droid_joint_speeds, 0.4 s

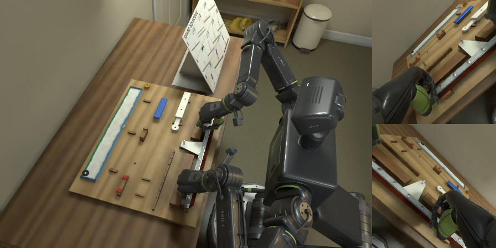R joints 130 34 -96 131 -92 80 -89, 355 -53 46, 0 1 -100, 99 14 0, 0, tips 17 40 105, 20 52 107, 7 45 64, -10 42 57, -22 42 52. L joints 123 67 -88 138 89 -85 64, 354 204 45, 0 0 -100, -99 15 0, 0, tips 17 -39 105, 20 -51 107, 7 -44 65, -10 -42 57, -22 -41 52. Torso joints 198. Base. Camera 289 621 945, 13 -59 -79, -96 -27 4

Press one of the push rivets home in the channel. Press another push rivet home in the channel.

[-0.04, 0.11, -0.03, 0.09, -0.07, -0.01, -0.02, 1.00, 0.000, 0.000, 0.000, 0.000, 0.000, 0.000, 0.000, 0.000, 0.007, 0.000, -0.001, 0.004, 0.000, 0.000, 0.000, -0.06, -0.10, -0.02, 0.04, -0.08, 0.02, 0.15, 1.00, 0.004, -0.028, -0.016, 0.005, 0.026, -0.017, -0.003, 0.000, 0.000, -0.002, 0.000, 0.002, 0.002, 0.000, 0.004, 0.000, 0.000, 0.000, 0.000]
